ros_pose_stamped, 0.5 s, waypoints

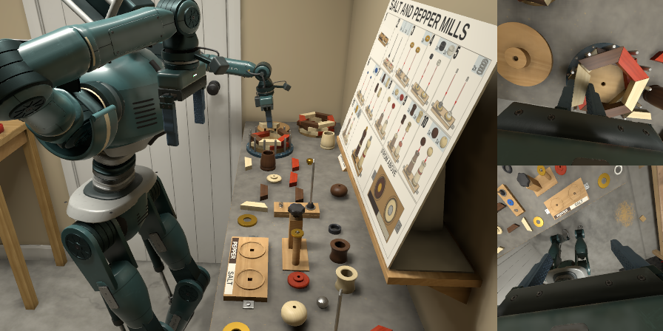R 300 -184 366, 0 0 -100, 0 -100 0, 110. L 261 597 84, 14 3 -99, 26 -97 0, 23. Base. Camera 646 -853 662, -28 85 -45, 95 31 0
right_pose: {position: {x: 0.3003, y: -0.1845, z: 0.3665}, orientation: {x: -1.000, y: 0.000, z: 0.000, w: 0.000}}
right_gripper: {position: 0.1100}
left_pose: {position: {x: 0.2609, y: 0.5970, z: 0.0840}, orientation: {x: -0.989, y: -0.130, z: -0.070, w: 0.008}}
left_gripper: {position: 0.0228}
base: {forward: 0.0000, left: 0.0000, turn_left: 0.000}

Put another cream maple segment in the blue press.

right_pose: {position: {x: 0.3004, y: -0.1845, z: 0.3670}, orientation: {x: -1.000, y: 0.000, z: 0.000, w: 0.000}}
left_pose: {position: {x: 0.2637, y: 0.5995, z: 0.0629}, orientation: {x: -0.988, y: -0.134, z: -0.070, w: 0.013}}
left_gripper: {position: 0.0000}
base: {forward: 0.0002, left: -0.0011, turn_left: -0.001}
